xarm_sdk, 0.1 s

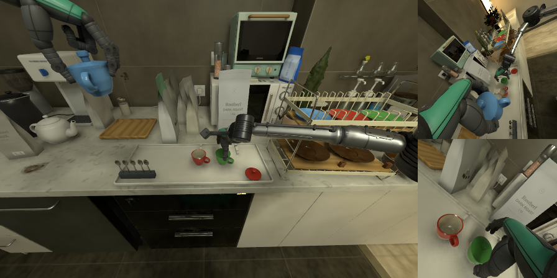R 588 -57 88, 13 4 -99, 98 14 13, 80, tips 15 -1 124, 24 94 126, 7 95 125, -10 40 66, -22 39 59. L 438 230 414, 4 -6 -100, -57 82 -7, 53, tips 15 -11 124, 24 -79 125, 6 -80 125, -10 -43 56, -22 -42 51. Base. Head 0 30. Camera 139 0 468, 81 0 -59, 0 -100 0
right.set_servo_cartesian([587.9, -57.0, 88.3, 172.6, -1.1, 98.0])
right.set_gripper_position(708)
right.move_thumb(15.1, -0.7, 124.2)
right.move_index(23.6, 93.8, 125.7)
right.move_middle(6.5, 94.8, 125.3)
right.move_ring(-9.6, 40.2, 65.7)
right.move_little(-21.7, 38.8, 59.3)
left.set_servo_cartesian([438.1, 230.0, 413.9, -176.1, -0.1, -145.4])
left.set_gripper_position(468)
left.move_thumb(15.3, -11.3, 124.4)
left.move_index(24.2, -78.6, 125.2)
left.move_middle(6.5, -79.8, 125.2)
left.move_ring(-10.0, -43.2, 55.9)
left.move_little(-21.9, -41.8, 51.0)
base.move(0.0, 0.0, 0.0)
head.move(0.1, 29.8)

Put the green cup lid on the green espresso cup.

right.set_servo_cartesian([589.0, -57.2, 96.0, 175.0, -0.7, 97.9])
right.move_thumb(15.2, -0.6, 124.2)
right.move_index(23.6, 93.6, 125.6)
right.move_middle(6.6, 94.6, 125.3)
right.move_ring(-9.6, 40.3, 65.0)
right.move_little(-21.5, 38.8, 59.3)
left.set_servo_cartesian([437.8, 229.8, 414.5, -176.1, -0.1, -145.4])
left.set_gripper_position(338)
left.move_thumb(16.9, -34.3, 121.4)
left.move_index(22.8, -66.7, 123.5)
left.move_middle(6.3, -67.8, 122.3)
left.move_ring(-10.1, -43.4, 55.7)
left.move_little(-21.5, -41.8, 51.1)
base.move(0.0, 0.1, 0.0)
